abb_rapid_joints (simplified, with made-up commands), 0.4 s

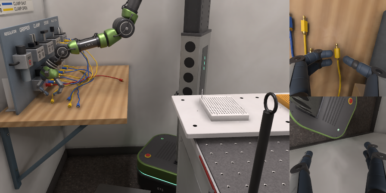R joints 1 -30 44 -23 -29 -10, 5 -217 624, 37 16 -92, 78 48 40, 126, tips 0 -75 146, 12 74 147, -12 74 147. L joints 50 20 59 -2 -37 161, 426 687 887, -15 21 -97, 82 57 0, 22, tips 0 20 129, 12 -19 130, -12 -19 130. Torso joints 799. Base. Camera -541 1504 1346, 43 -82 -37, -89 -46 -1
T_ROB_R: MoveAbsJ [0.8,-29.6,44.3,-22.5,-29.4,-9.6], v10, fine, tool0;
T_ROB_R: g_MoveTo 126.1;
T_ROB_R: Set_thumb [0.0,-74.9,145.6];
T_ROB_R: Set_index [11.5,73.7,146.7];
T_ROB_R: Set_middle [-11.5,73.7,146.7];
T_ROB_L: MoveAbsJ [49.7,20.3,59.3,-2.5,-37.3,160.9], v10, fine, tool0;
T_ROB_L: g_MoveTo 22.3;
T_ROB_L: Set_thumb [0.0,20.2,129.5];
T_ROB_L: Set_index [11.5,-19.0,130.5];
T_ROB_L: Set_middle [-11.5,-19.4,130.3];
Set_torso [799.4];
Set_base [0.0,0.0,0.0];

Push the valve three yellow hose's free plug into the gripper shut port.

T_ROB_R: MoveAbsJ [0.8,-29.6,44.3,-22.6,-29.4,-9.5], v10, fine, tool0;
T_ROB_R: Set_thumb [0.0,-74.8,145.6];
T_ROB_R: Set_index [11.5,73.6,146.8];
T_ROB_R: Set_middle [-11.5,73.6,146.8];
T_ROB_L: MoveAbsJ [49.3,22.4,50.2,-4.1,-30.4,163.1], v100, fine, tool0;
T_ROB_L: g_MoveTo 22.0;
T_ROB_L: Set_thumb [0.0,20.1,128.8];
T_ROB_L: Set_index [11.5,-18.7,130.4];
T_ROB_L: Set_middle [-11.5,-19.5,130.2];
Set_base [-0.1,-0.1,0.0];
